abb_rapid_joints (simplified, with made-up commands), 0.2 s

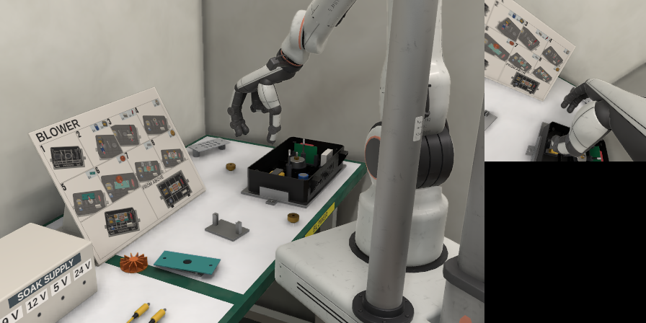R joints 13 2 125 35 31 -73, 574 -33 176, 1 0 -100, 95 30 0, 71, tips 21 19 177, 33 113 178, 9 111 178, -14 57 94, -30 55 85. Torso joints 505. Camera -547 704 632, 79 -49 -37, -53 -85 0
MoveAbsJ [13.4,1.5,124.7,34.7,31.3,-73.0], v10, fine, tool0;
g_MoveTo 71.3;
Set_thumb [21.2,19.4,176.6];
Set_index [33.3,112.8,178.1];
Set_middle [8.9,111.2,177.8];
Set_ring [-13.9,56.7,93.8];
Set_little [-30.1,55.2,84.9];
Set_torso [505.3];

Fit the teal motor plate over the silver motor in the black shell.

MoveAbsJ [6.8,-2.9,129.6,27.7,23.7,-52.7], v300, fine, tool0;
g_MoveTo 67.3;
Set_thumb [21.2,21.4,176.6];
Set_index [33.3,108.8,178.1];
Set_middle [9.0,109.3,177.8];
Set_ring [-14.0,56.7,93.8];
Set_little [-30.4,55.6,84.5];
